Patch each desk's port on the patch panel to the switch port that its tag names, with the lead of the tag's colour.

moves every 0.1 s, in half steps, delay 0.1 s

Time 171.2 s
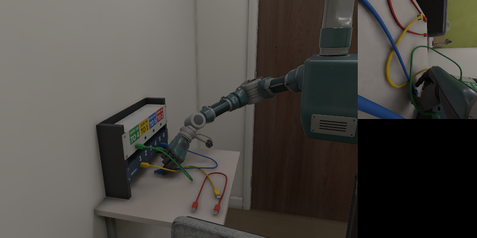C517 R480620485430572497503499400013t515527624i515566625m506544574r490540566l479539560e578562550

R490498502500494502500
R492498500500496502500
R498500498
hold
hold
Rt500505500i500497500
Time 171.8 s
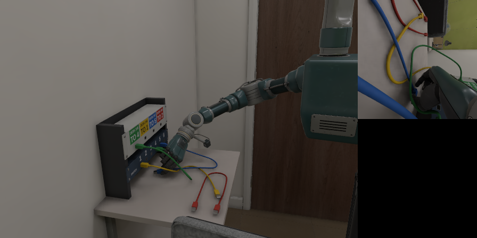C517 R478620485430571496506500400013t515527624i515566625m506544574r490540566l479539560e578564550

hold
Rt500505500i500496500
Rt500505500i501496500
Ri500496500
Rt499505500i500496500
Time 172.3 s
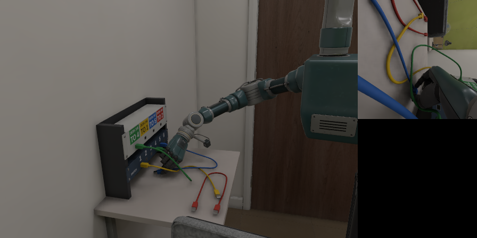C517 R478620485430571496505500400005t516533625i516562625m506544574r490540566l479539560e578564550

Rt500504499i500497499
Rt501511497i502490497m500500498r500501498l500501498
Rt501518494i503483494m500500497r500500497l501500497
Rt501519493i503482494m500500497l501501497
Rm500500497r500500497l501501497
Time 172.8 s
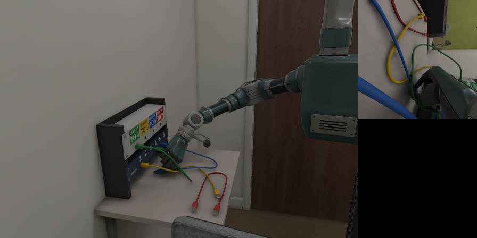C517 R478620485430571496506500400001t515535625i516560625m506544572r490540564l479539558e578564550

Rm500500497r500500497
Rm500500497l500500498
Rm500500497r500500497l500500498
hold
R504492496500504500500t503524490i505475489m500500497r499501497l500501498
R514478492502512502500t503527488i505472487m500500497l500501498e498454516
